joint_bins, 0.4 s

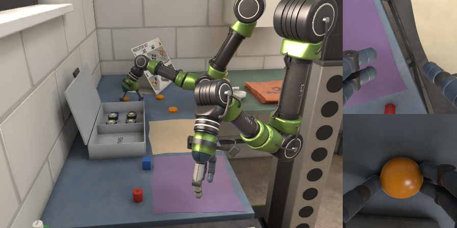R joints 25 19 89 23 -76 144, 601 -417 17, 0 0 -100, -98 -20 0, 39, tips 0 -28 145, 12 29 146, -12 28 146. L joints 23 -4 138 -26 -100 -151, 376 397 119, 0 0 -100, 43 90 0, 52, tips 0 35 146, 12 -34 146, -12 -34 146. Torso joints 568. Base. Camera 502 1003 594, -7 -91 -41, -100 8 -1

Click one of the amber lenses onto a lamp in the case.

128 137 151 126 99 141 50 128 128 128 128 128 128 128 128 128 128 128 128 128 128 128 106 128 128 128 128 128 128 128 128 128 128 128 128 128
